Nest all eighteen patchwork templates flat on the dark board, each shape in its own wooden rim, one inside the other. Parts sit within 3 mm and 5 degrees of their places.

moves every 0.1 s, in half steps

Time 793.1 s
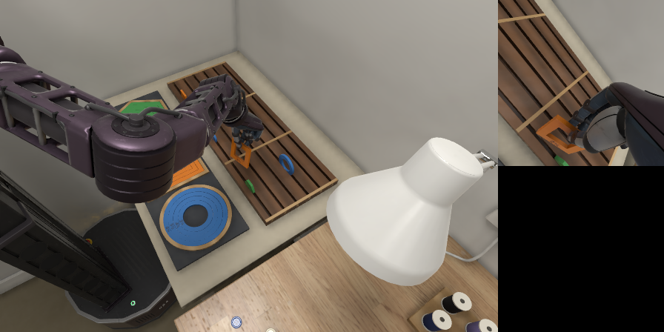C554 R488641372487597481574522564002t512531605i521545606m505546605r492534548l482535543e459567306

R384520534476476523500e530488555
R384526534476478523500e533486569
R386526533477478521500
R384530532477478521500r499501499
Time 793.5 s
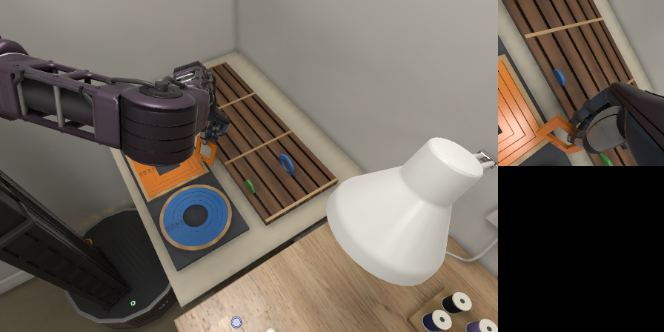C554 R463645378476589461556545569002t513531604i521545606m505546605r492535548l482535543e465565319

R386534533477478521500
R389536532477478521500
R401536528480480518500e513518599
R423532522483484515500
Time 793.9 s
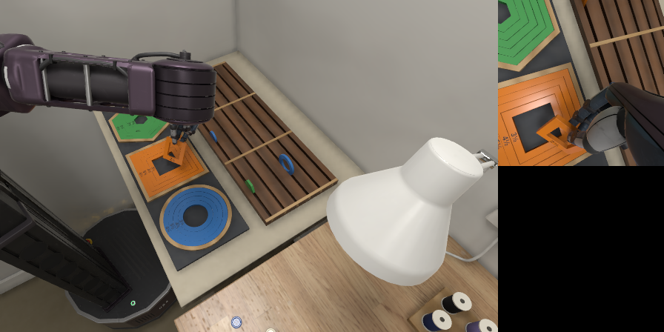C554 R444651383472579446540561569002t513531604i521545606m505546605r491536547l481535542e469569339

R449522515490490509500
R476510506496496505500
R493502502
hold
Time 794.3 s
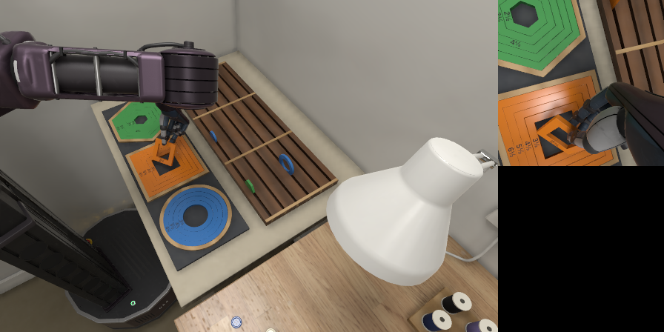C554 R435655386471574439532567567002t513531604i521545606m505546605r491536547l481535542e469571346

hold
R500508504499504497500
R502516505499508497500
R500520504
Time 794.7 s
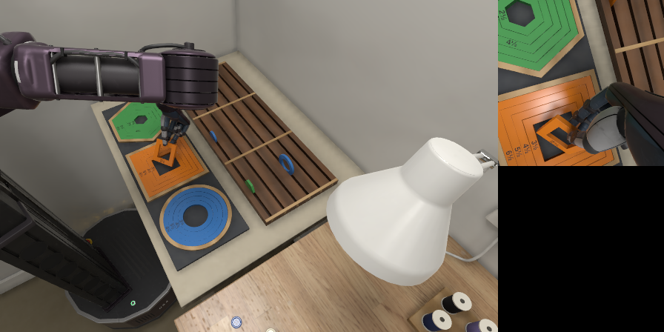C554 R435656386470574440535567566002t513531604i521545606m505546605r491536547l481535542e469572347

R499516502500506500500
R500510494501518498500
R502504488501532498500
R502500484500540500500
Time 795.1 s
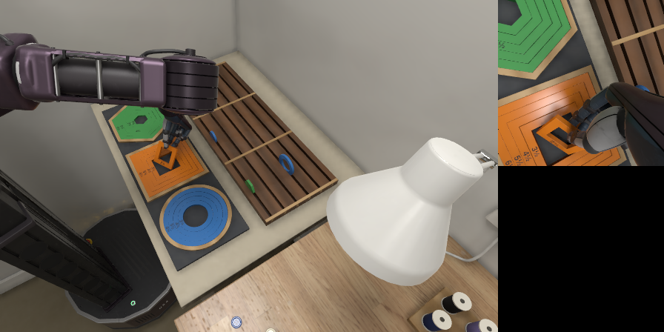C554 R436659385464574444543567561002t513531604i521545606m505546605r491536547l481535542e469574345

R503500482500540500500
R503500482500540500500
R503500482500542500500
R499500480500542500500
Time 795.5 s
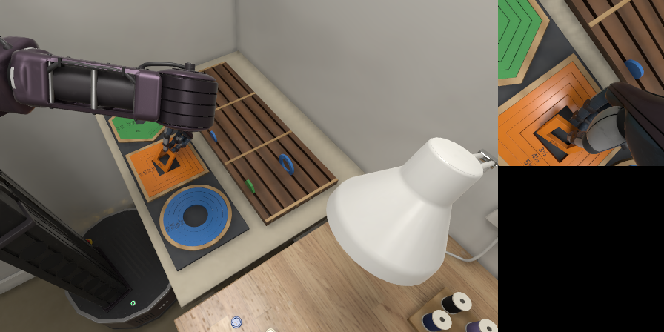C554 R436659382449574456558567547002t513531604i521545606m505546605r491536547l481535542e469575337

R498502482498538499500
R504510491498526499500e498500489
R506520500t502510497i498494498m500496498
R506522507t501503499i499498499m500498499
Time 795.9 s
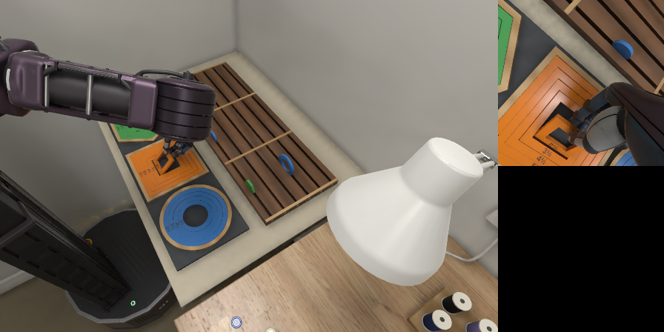C554 R437661380442574466566567535002t513532604i521545606m505546605r491536547l481535542e468575334

R504520506t500499500i500501500m500501500
R501514503504500495500t500496500i500503500m500503500
R498508499507500488500t500495500i500505500m500505500
R498504499512500479500t500493500i500508499m500506499r500500503l500499503
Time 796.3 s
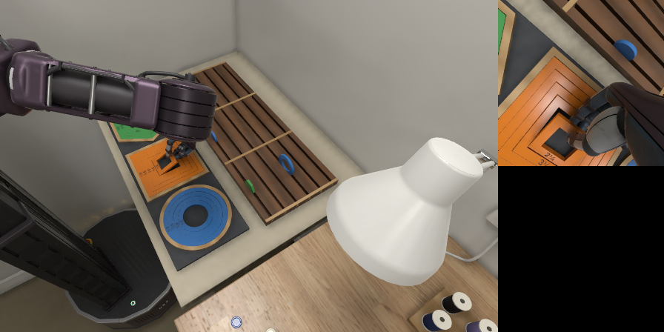C554 R438664381444577468568564536008t513528604i520549606m505550606r491536547l481535542e468577335

R499504502516498470500t500496500i500506499m500504499r500499503
R500502504520498465500t500499500i500503500r500498506l501498505
R500500504519500467500r500500503l501499502
R499500502514500475500i500499500r500500503
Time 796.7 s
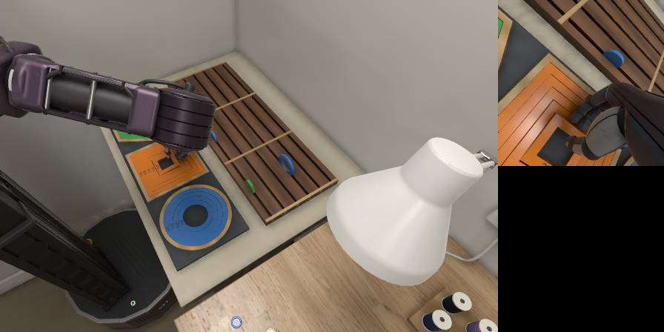C554 R439665381463590477579544543016t513525604i520554606m505554605r491534552l482533547e467579332

R496500500507500488500m500499501r500500502l500500501
R491500496r500500502
R487500495501500498500r500500502
Rl500500501
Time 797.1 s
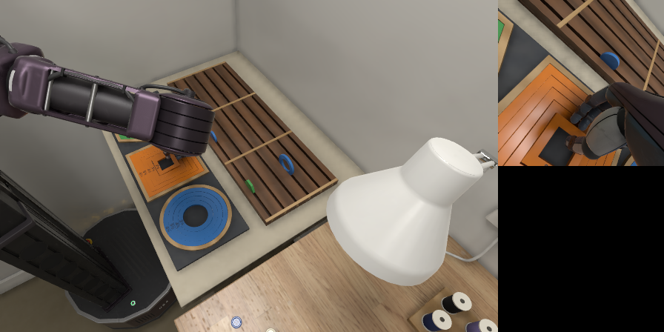C554 R438665381468593480581538544015t513525604i520553605m505553606r491535554l482533548e467581331

Rl500500501
Rr500499501l501500501
Rl501500501
Rl501500501
R509492499l500500501
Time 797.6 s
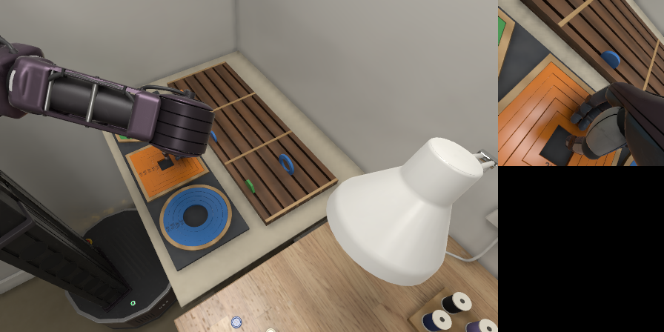C554 R438665381468593480581538544015t513525604i520553605m505553606r491534555l482533549e467581331

R528480500503500497500
R556470498505498491500e500464461
R586466493507498488500e495458447
R604466491509498488500e486468432
